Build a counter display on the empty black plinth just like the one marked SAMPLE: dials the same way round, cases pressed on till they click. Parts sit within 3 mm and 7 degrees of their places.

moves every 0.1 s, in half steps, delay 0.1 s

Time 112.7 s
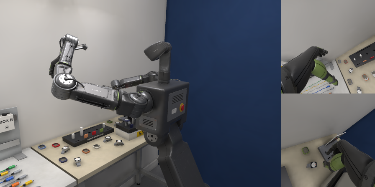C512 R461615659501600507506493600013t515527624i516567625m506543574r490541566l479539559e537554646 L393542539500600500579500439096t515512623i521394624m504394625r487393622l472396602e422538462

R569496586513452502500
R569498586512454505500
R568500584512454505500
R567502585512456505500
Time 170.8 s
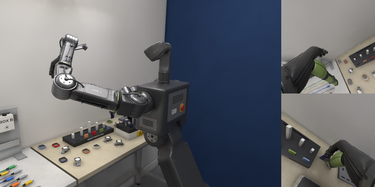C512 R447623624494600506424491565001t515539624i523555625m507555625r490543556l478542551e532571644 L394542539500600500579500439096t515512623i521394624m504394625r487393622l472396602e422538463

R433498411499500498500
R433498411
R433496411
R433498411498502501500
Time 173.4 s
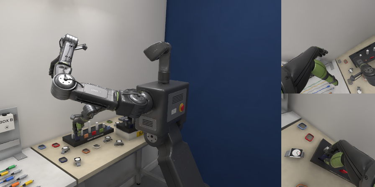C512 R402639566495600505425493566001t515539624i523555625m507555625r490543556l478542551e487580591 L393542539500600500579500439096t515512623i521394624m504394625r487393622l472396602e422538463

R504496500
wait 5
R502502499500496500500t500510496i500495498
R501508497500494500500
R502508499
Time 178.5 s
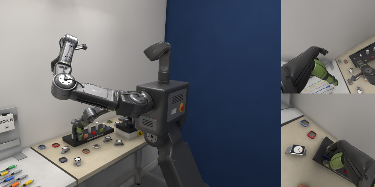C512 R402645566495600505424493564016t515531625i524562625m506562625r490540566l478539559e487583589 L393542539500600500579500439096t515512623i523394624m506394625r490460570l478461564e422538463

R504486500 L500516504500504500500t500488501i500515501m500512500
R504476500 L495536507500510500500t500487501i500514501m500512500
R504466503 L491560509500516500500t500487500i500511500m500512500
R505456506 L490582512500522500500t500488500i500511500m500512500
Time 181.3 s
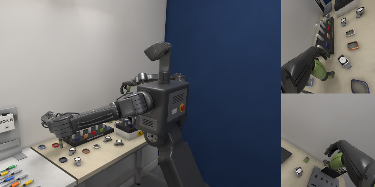C512 R472589659472593522426464557016t515531625i524562625m506562625r490540566l478539559e580559648 L389643543501600500474500403053t515487624i523419626m506419625r490460566l479461560e421580460

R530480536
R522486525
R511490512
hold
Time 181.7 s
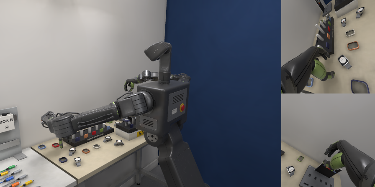C512 R477586665471593522427463557016t515531625i524562625m506562625r490540566l478539559e586559646 L389643543501600500474500403053t515487624i523419626m506419625r490460566l479461560e421580460

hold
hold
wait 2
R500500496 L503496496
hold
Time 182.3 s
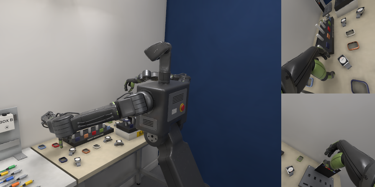C512 R477586665471593523427463557016t515531625i524562625m506562625r490540566l478539559e585559646 L389643543501600500474500403053t515487624i523419626m506419625r490460566l479461560e421580460

hold
hold
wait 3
L518494495500496500500
L533488490500490500500
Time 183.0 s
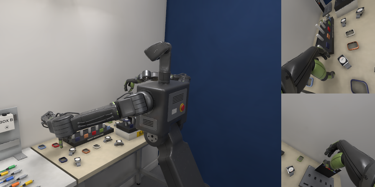C512 R477586665471593523427463557016t515531625i524562625m506562625r490540566l478539559e585559646 L391643542501600500475500403053t515487624i523419626m506419625r490460566l479461560e422580458

L544486484498484501500
L545488483499482503500
L539492484501486502500
L528498490502490499500
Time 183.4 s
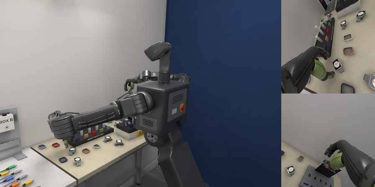C512 R477586665471593523427463557016t515531625i524562625m506562625r490540566l478539559e585559646 L399641539499600500486500401053t515487624i523419626m506419625r490460566l479461560e425577449

L515502494
L507506496499496498500
L504510498
L502512499
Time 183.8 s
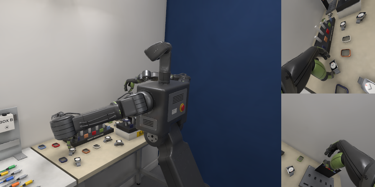C512 R477586665471593523427463557016t515531625i524562625m506562625r490540566l478539559e585559646 L401642539500600500490500401053t515487624i523419626m506419625r490460566l479461560e425577448

hold
hold
L502498499
hold
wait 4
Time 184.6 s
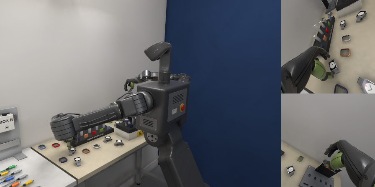C512 R477586665471593523427463557016t515531625i524562625m506562625r490540566l478539559e585559646 L401644539500600500489500401053t515487624i523419626m506419625r490460566l479461560e425578448

L502506499501500502500
L502514499501502502500
L502520499
L502520499
L502518499
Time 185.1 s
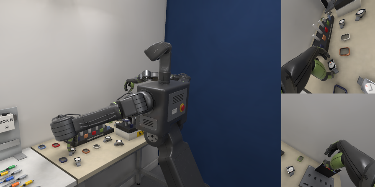C512 R477586665471593523427463557016t515531625i524562625m506562625r490540566l478539559e585559646 L401647539500600500489500401053t515487624i523419626m506419625r490460566l479461560e425579449

L502512499
hold
hold
hold
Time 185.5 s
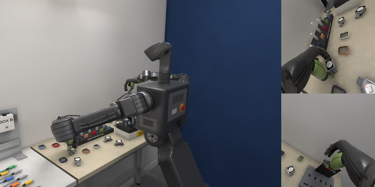C512 R477586665471593523427463557016t515531625i524562625m506562625r490540566l478539559e585559646 L401650539500600500489500401053t515487624i523419626m506419625r490460566l479461560e425580449

L501498497t500494500i500505500m500505500
hold
Li500505500m500505500
L502498499t500496500i500506500m500505500
Lt500497500i500506500m500505500
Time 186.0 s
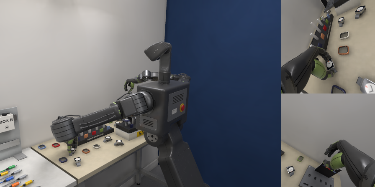C512 R477586665471593523427463557016t515531625i524562625m506562625r490540566l478539559e585559646 L401650539500600500489500401043t515482624i523424626m506424625r490460566l479461560e426580449

Lt500497500i500506500m500505500
Lt500501500m500505500
Lt500498500m500501500
Lt501492499i500503499m500501499r500500498l500500499
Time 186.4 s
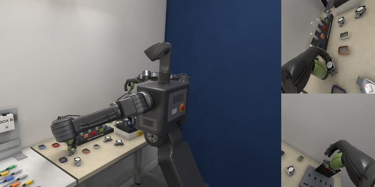C512 R477586665471593523427463557016t515531625i524562625m506562625r490540566l478539559e585559646 L401650539500600500489500401038t515482624i524430626m506429626r490460566l479461560e426580449

Lt501487498i500504499m500503499r500500497l500500497
Lt501487498i499505499
Lt501488498i499507498m500506498r500500497l501500497
Li499508498r500500497
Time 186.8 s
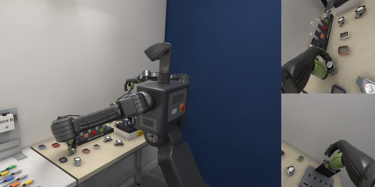C512 R477586665471593523427463557016t515531625i524562625m506562625r490540566l478539559e585559646 L401650539500600500489500401035t515479624i524429626m506428625r490460563l479461557e425580449

Ll500500498
Lr500500497l500500498
L502492499
L502484499500498500500i499507499r500499497l500499498
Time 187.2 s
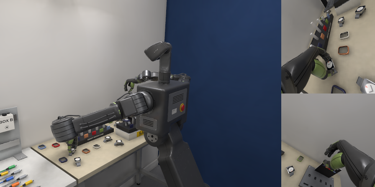C512 R477586665471593523427463557016t515531625i524562625m506562625r490540566l478539559e585559646 L401649539500600500489500401035t515479624i524430625m506429625r491460559l479461554e425580449

L500472500500494500500
L501460502500486500500e500480491
L500452509501480502500t501488498r499499498l500499498e498474492
L497450515501474502500
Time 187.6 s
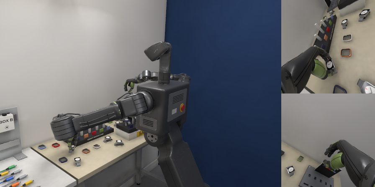C512 R477586665471593523427463557016t515531625i524562625m506562625r490540566l478539559e585560646 L401641540499600500500500400035t515479624i524429626m506429625r490459557l479459552e425576447

L494450523502468499500
L492454531502466499500r500498499l500499500
L491464539500466500500
L491472543500464500500
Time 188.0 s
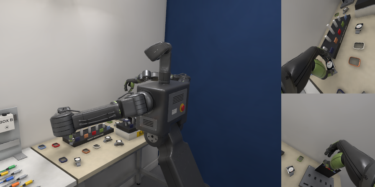C512 R477586665471593523427463557016t515531625i524562625m506562625r490540566l478539559e585560646 L399633546500600500522500402035t515479624i524429626m506429625r490457556l478458551e424574450

L489478548501462502500
L487482557501456502500
L482486566501452502500
L480488574501448502500
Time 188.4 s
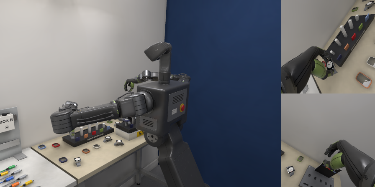C512 R477586665471593523427463557016t515531625i524562625m506562625r490540566l478539559e585560646 L396630558499600500551501414035t515479624i524430626m506429625r490457556l478458551e420575461

L481490573503452501500
L484494565501462502500
L488500547501472502500e493502565
L494502528501484502500
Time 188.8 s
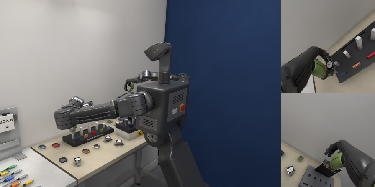C512 R477586665471593522427463557016t515531625i524562625m506562625r490540566l478539559e585560646 L392629572499600501573501432035t515479624i524430626m506429625r490457556l478458551e417577478

L498504513501492502500
L499506503500496500500
L501508497500498500500
L501510497500498500500
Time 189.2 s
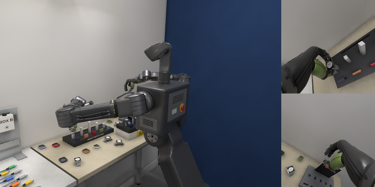C512 R477586665471593523427463557016t515531625i524562625m506562625r490540566l478539559e585560646 L391630574498600501576502435035t515479624i524430626m506429625r490457556l478458551e417578480

L501510497
hold
hold
hold
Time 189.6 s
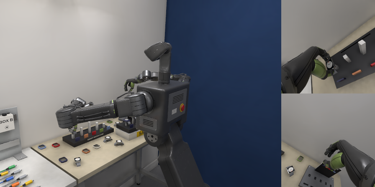C512 R477586665471593523427463557016t515531625i524562625m506562625r490540566l478539559e585560646 L391632574498600501577502436035t515479624i524430626m506429625r490457556l478458551e417579481

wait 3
L501504497501498497500
L503508496502498495500
L503508496
L501504497
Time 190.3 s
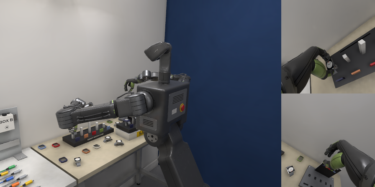C512 R477586665471593523427463557016t515531625i524562625m506562625r490540566l478539559e585560646 L392633574501600501577500436035t515479624i524430626m506429625r490457556l478458551e417579480

L499504498
L502506499
L502506499
L502504499
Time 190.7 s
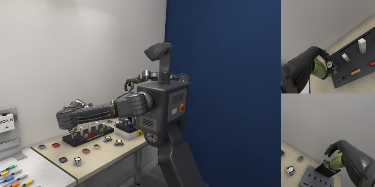C512 R477586665471593523427463557016t515531625i524562625m506562625r490540566l478539559e585560646 L392635574501600501577500436035t515479624i524430626m506429625r490457556l478458551e418580481

L501502497
hold
hold
hold
L501502497
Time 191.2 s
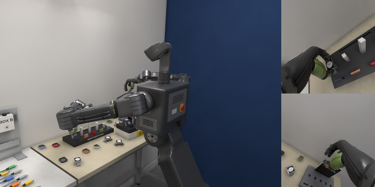C512 R477586665471593523427463557016t515531625i524562625m506562625r490540566l478539559e585560646 L392636574501600501577500436035t515479624i524430626m506429625r490457556l478458551e418580481

L501506497
L501508497
L502504499
hold
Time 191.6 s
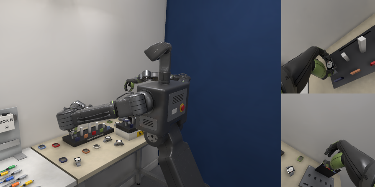C512 R477586665471593523427463557016t515531625i524562625m506562625r490540566l478539559e585560646 L392637574501600501577500436035t515479624i524430626m506429625r490457556l478458551e418581481

L501500497
L501500497
hold
Lt501491498i500505499m500504499
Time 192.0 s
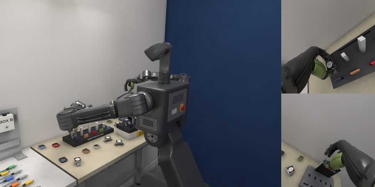C512 R477586665471593523427463557016t515531625i524562625m506562625r490540566l478539559e585560646 L392637574501600501577500436036t515480624i524430626m506429625r490457556l478458551e418581481

Lt500497500i500502500m500501500
Lt500501500i500499500m500499500
Lt500503500i500497500m500497500
Lt500505500i500495500m500495500
Lt500508500i500489500m500491500r500502504l501502503
Lt500505500i500492500m500493500l500501503
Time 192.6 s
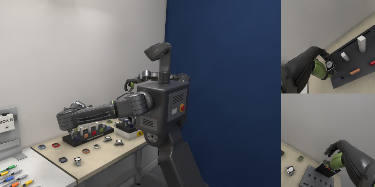C512 R477586665471593522427463557016t515531625i524562625m506562625r490540566l478539559e585560646 L392638574501600501577500436047t515485624i524423626m506423625r490457557l478459552e418581481

Lr500502507l500502505
Lr500500504l500501503
Lr500500504
Ll501500502
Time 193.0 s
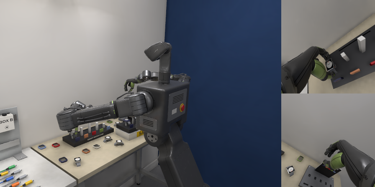C512 R477586665471593523427463557016t515531625i524562625m506562625r490540566l478539559e585560646 L392637574501600501577500436054t515488624i524418626m506419625r490459563l478460556e418581481

Lr500500502
Lr500500502
Ll500500502
Lr500501501
L501496497
L501490497
L502484499
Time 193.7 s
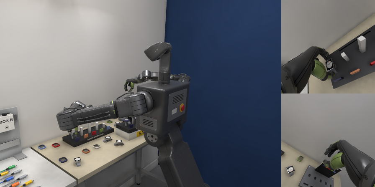C512 R477586665471593523427463557016t515531625i524562625m506562625r490540566l478539559e585560646 L392637574501600501577500436054t515488624i524418626m506419625r490460566l479460560e418581481

L502480499
L502480499
L501486497
hold
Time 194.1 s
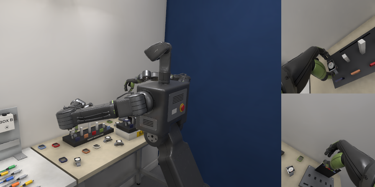C512 R477586665471593523427463557016t515531625i524562625m506562625r490540566l478539559e585560646 L392633574501600501577500436054t515488624i524418626m506419625r490460566l479460560e417580480

hold
hold
L500494496t500498500i500501500m500501500
L503490492500496500500t501493500i500503500m500503500r500500499l500500499
L509488478500492500500t500498500i500501500m500501500r499500500l500501500
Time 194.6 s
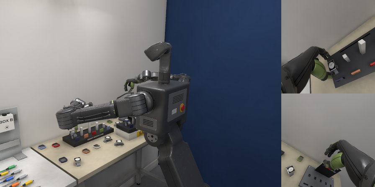C512 R477586665471593523427463557016t515531625i524562625m506562625r490540566l478539559e585560646 L392633573501600501578500437051t515486624i524419626m506420625r490460566l479460559e417579480

L516490462500486500500t500494499i500503499m500503499r500500499l500500499
L528492436500476500500t500498500m500501500r500500501l501500500
L534496414500464500500t500494500i500504500m500503500r500500499l501500499e506494443
L540498403500454500500t500502500i500501500m500501500r500500501l500500501
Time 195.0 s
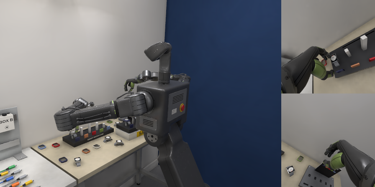C512 R477586665471593522427463557016t515531625i524562625m506562625r490540566l478539559e585560646 L397631561500600502588500452043t515481624i524423625m506422625r490460566l479461559e418579471

L542498399498450501500t500503500
L541500402497448499500i500499500m500499500l500500501
L540500403499446498500
L539502405499444498500
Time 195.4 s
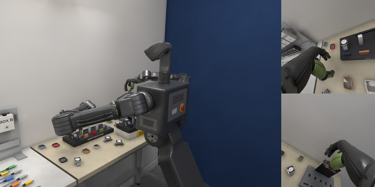C512 R477586665471593523427463557016t515531625i524562625m506562625r490540566l478539559e585559646 L405631540500600502599500488046t515483624i524423625m506422625r490460566l479461560e421579460

L539504405497446499500e511500465
L540510407497450499500e512498467
L537514411497454499500
L533522424497462499500
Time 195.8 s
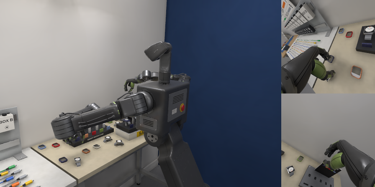C512 R477586665471593522427463557016t515531625i524562625m506562625r490540566l478539559e585560646 L413633521499600501597500525046t515484624i524423625m506422625r490460566l479461560e424579452

L526526441499472498500
L515528460499480498500
L509524475497486499500
L506522486498490501500
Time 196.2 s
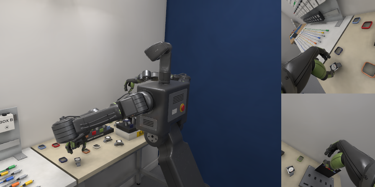C512 R477586665471593523427463557016t515531625i524562625m506562625r490540566l478539559e585560646 L417639512500600500592500540046t515484624i524423625m506422625r490460566l479461560e427581448

L503524494500492500500
L504522498
L504516498500498500500
L501508497
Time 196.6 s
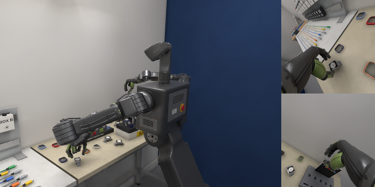C512 R477586665471593523427463557016t515531625i524562625m506562625r490540566l478539559e585560646 L417644511500600500590500544046t515484624i524423625m506422625r490460566l479461560e427583448

hold
hold
L502498499
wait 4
L500506500499498498500
L500514500
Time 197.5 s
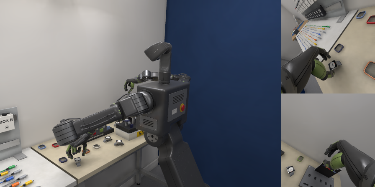C512 R477586665471593523427463557016t515531625i524562625m506562625r490540566l478539559e585560646 L417644511500600500590500544046t515484624i524423625m506422625r490460566l479461560e427584449

L500520500
L501522497
L502518499
L502512499
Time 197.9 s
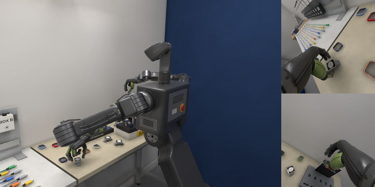C512 R477586665471593523427463557016t515531625i524562625m506562625r490540566l478539559e585560646 L417649511500600500589500545046t515484624i524423625m506422625r490460566l479461560e427586449

L502506499
hold
hold
hold
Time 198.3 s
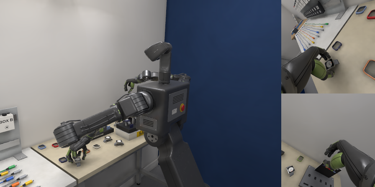C512 R477586665471593523427463557016t515531625i524562625m506562625r490540566l478539559e585560646 L417650511500600500589500545046t515484624i524423625m506422625r490460566l479461560e427586449

Lt500495500i500505500m500504500
hold
Lt500495500i500505500m500504500
Lt500496500i500505500m500504500
Lt500496500i500505500m500504500
